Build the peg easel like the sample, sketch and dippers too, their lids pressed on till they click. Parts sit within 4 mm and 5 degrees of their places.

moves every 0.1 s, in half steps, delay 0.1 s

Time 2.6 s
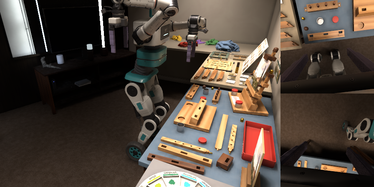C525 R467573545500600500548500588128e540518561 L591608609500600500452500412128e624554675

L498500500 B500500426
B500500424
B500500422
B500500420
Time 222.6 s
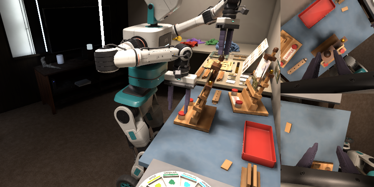C525 R545622453500600500411500546061e473556432 L610573513493599489417488445040e612533589

L500502500513502509500e482494464
L500502500515502508500e476486465
L498502501516502510500e474484462
L500502500513502509500
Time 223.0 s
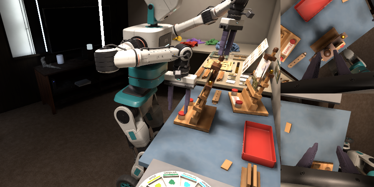C525 R545622453500600500411500546061e473556432 L610573513484599502417488445040e607531581

L502502499513502507500
L500502500513502507500e474500462
hold
L500498500
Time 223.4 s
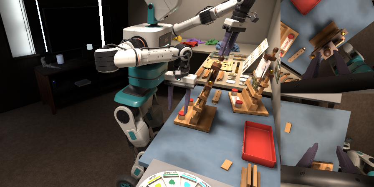C525 R545622453500600500411500546061e473556432 L610574513479597510417488445040e602531574

hold
L500500500500500500460
hold
hold
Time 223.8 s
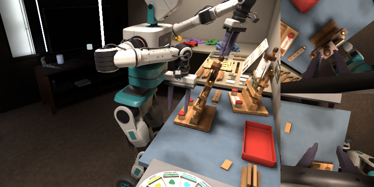C525 R545622453500600500411500546061e473556432 L610574513479597510417488445040e602531574

hold
hold
hold
L500504500
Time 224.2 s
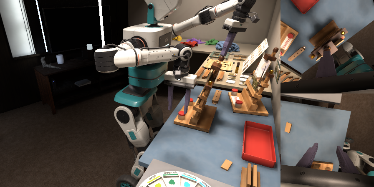C525 R545622453500600500411500546061e473556432 L610574513479597510417488445000e602531574

L498508501
L498514501
L496516502
L495522503
